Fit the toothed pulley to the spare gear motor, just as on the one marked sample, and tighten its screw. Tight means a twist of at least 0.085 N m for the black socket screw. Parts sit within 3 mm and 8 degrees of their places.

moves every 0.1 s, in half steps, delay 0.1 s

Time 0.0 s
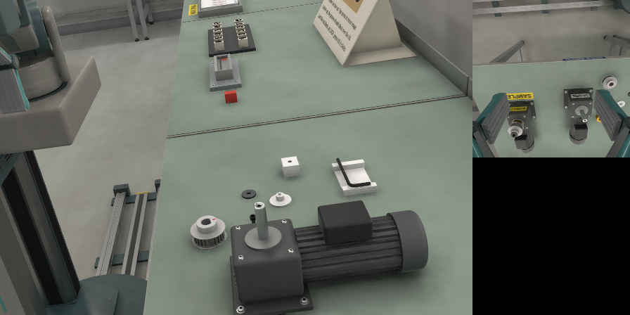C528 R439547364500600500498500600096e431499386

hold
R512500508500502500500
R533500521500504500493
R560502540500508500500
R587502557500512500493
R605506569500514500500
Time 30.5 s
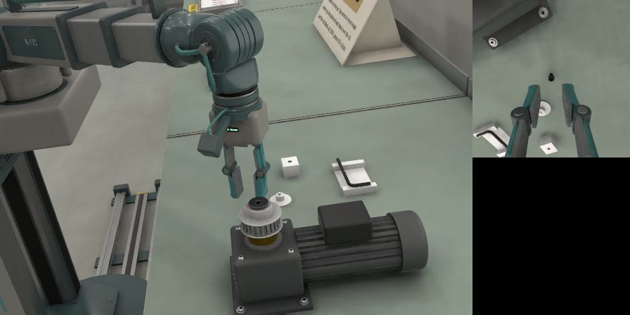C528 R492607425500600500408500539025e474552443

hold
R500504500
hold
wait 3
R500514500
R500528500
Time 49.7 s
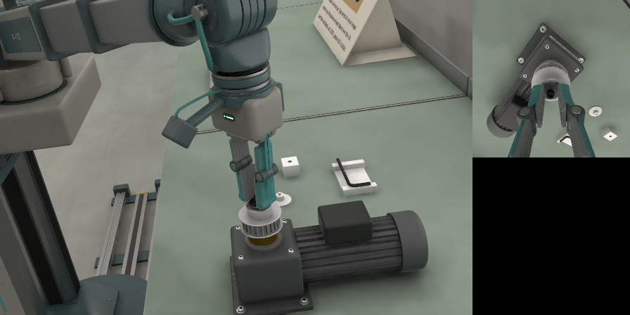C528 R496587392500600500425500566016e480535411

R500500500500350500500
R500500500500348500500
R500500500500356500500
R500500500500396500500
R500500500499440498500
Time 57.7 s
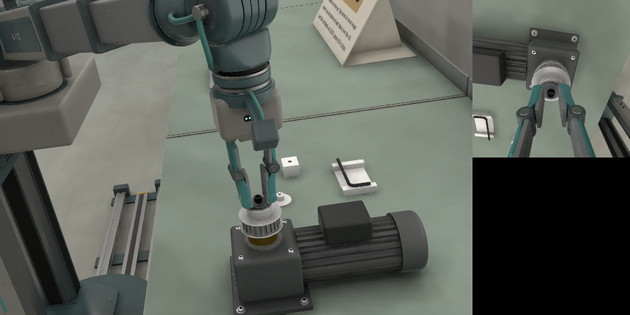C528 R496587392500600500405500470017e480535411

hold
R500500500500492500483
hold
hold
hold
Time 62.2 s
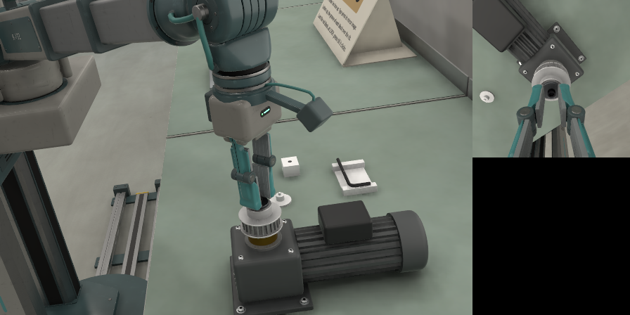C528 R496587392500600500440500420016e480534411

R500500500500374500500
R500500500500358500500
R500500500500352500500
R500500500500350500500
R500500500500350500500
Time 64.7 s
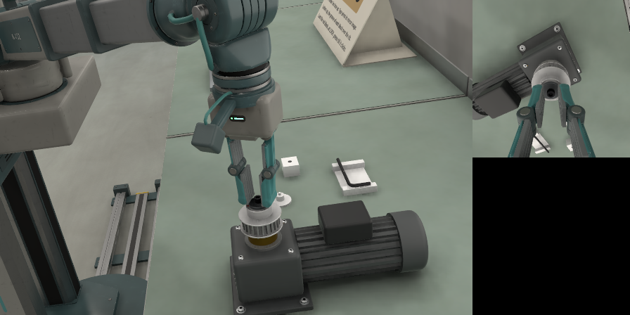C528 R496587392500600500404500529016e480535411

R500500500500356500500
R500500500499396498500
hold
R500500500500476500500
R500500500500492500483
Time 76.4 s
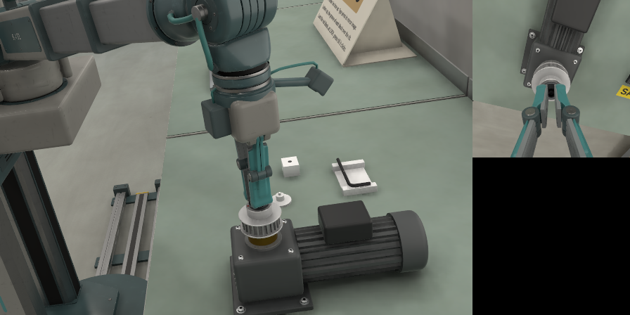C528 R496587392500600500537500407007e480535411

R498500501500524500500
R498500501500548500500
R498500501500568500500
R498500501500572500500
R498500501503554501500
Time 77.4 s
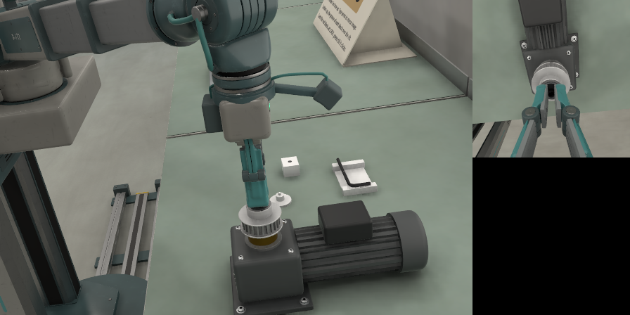C528 R496587392500600500495500400007e480535411

R499500503500526500500
R499500503500550500500
R501500502500568500500
R500500500500572500500
R500500500500554500500
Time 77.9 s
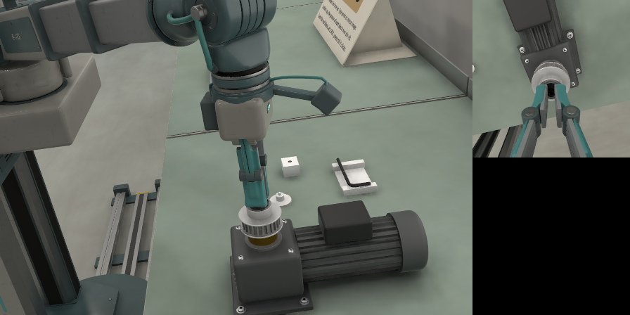C528 R496587392500600500474500403008e480535411

hold
hold
hold
hold
hold
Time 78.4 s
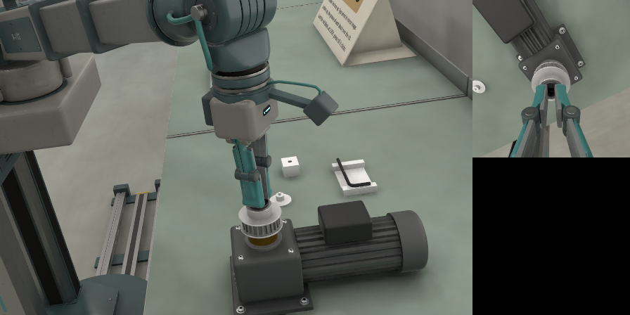C528 R496587392500600500453500412008e480535411

R500500500500502500517
hold
hold
hold
hold
hold
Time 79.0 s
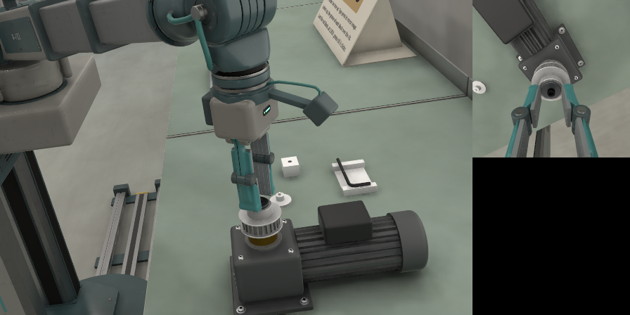C528 R496587392500600500452500412025e480535411

R500490500
R500474500
R500452500
R500430500
R500420500
R500420500
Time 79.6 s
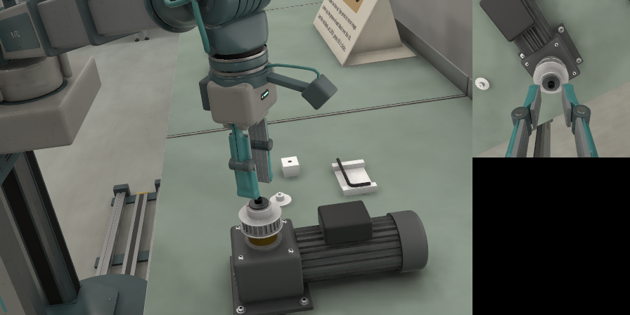C528 R496581392500600500452500412025e480529411

R500434500
R500450500
R500468500
R500482500
hold
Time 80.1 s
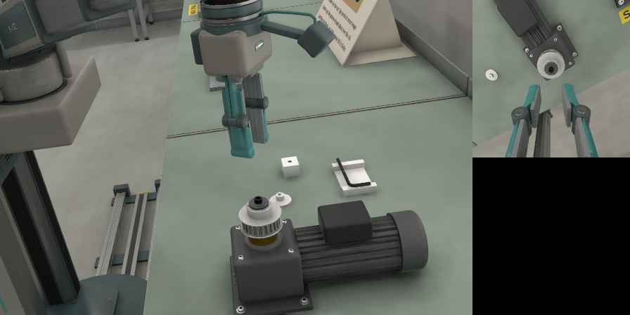C528 R496568392500600500452500412025e480518411

hold
hold
hold
hold
hold
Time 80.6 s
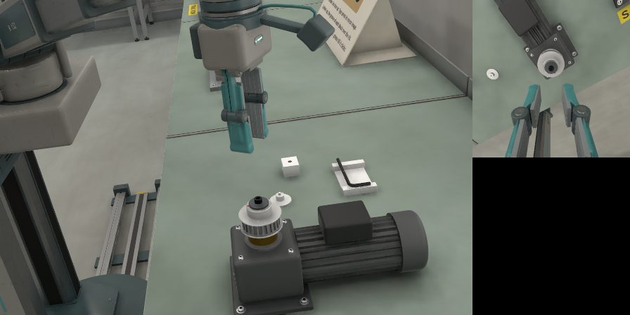C528 R496567392500600500452500412025e480517411

hold
hold
hold
hold
hold
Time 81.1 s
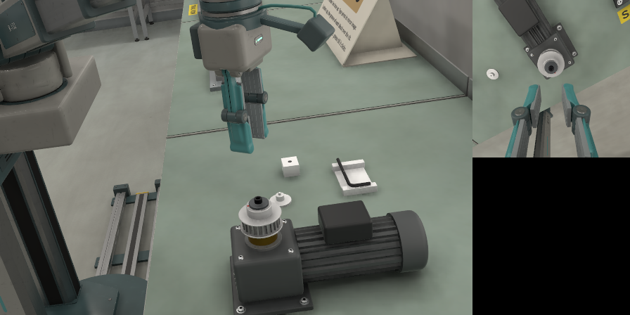C528 R496567392500600500452500412025e480517411

done
